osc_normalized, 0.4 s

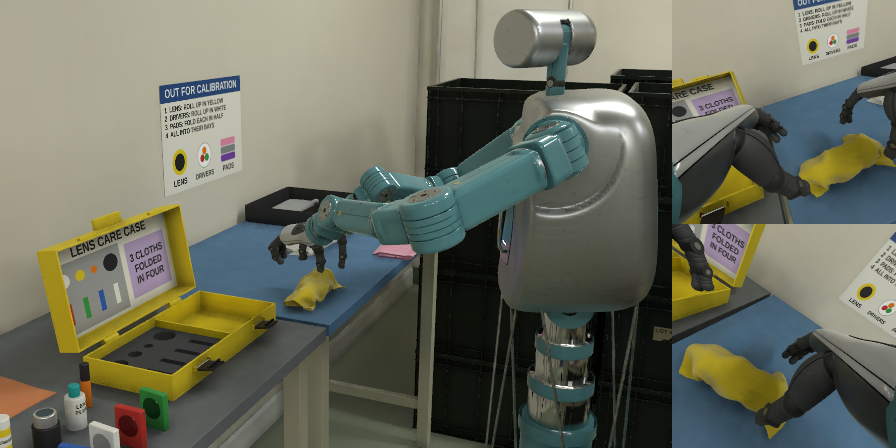R 565 -18 901, 11 19 -98, 98 -17 7, 85, tips 15 -3 124, 21 97 125, 4 97 125. L 570 143 945, 8 -51 -86, -98 12 -16, 74, tips 15 -2 125, 22 -92 125, 4 -91 126. Base. Camera 116 1692 1462, 23 -94 -26, -97 -24 1

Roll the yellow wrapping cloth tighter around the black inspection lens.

[0.000, 0.010, -0.063, 0.010, 0.017, 0.000, -0.75, -0.001, 0.008, 0.000, 0.000, 0.000, 0.000, 0.000, 0.000, 0.000, 0.026, -0.200, -0.126, -0.117, 0.098, -0.055, -0.64, 0.006, 0.007, 0.000, -0.006, -0.008, 0.000, 0.000, -0.008, 0.000, 0.000, 0.000, 0.000]
